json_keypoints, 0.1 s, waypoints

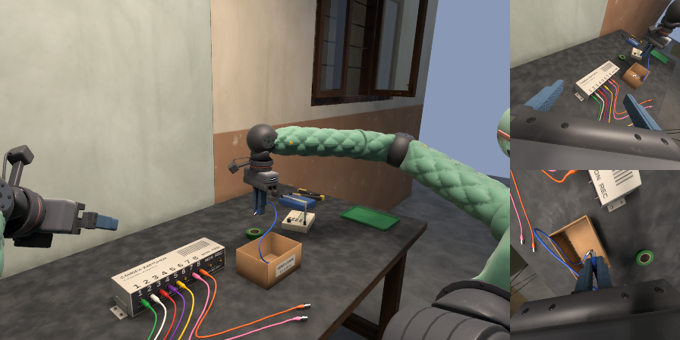R 689 135 183, -1 3 -100, 100 7 -1, 9. L 544 602 303, 67 -55 -50, -62 -78 2, 110. Camera -67 617 545, 82 -51 -26, -52 -85 1
{"right": {"points": [689.8, 130.9, 302.5, 674.1, 134.0, 182.6, 703.4, 136.0, 182.4]}, "left": {"points": [463.2, 667.7, 362.7, 503.8, 551.2, 304.3, 584.3, 653.2, 301.5]}}

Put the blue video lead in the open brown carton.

{"right": {"points": [711.8, 113.5, 262.6, 702.2, 109.5, 142.6, 720.1, 119.5, 142.6]}, "left": {"points": [463.2, 667.3, 363.1, 503.9, 550.9, 304.6, 584.2, 653.1, 301.7]}}
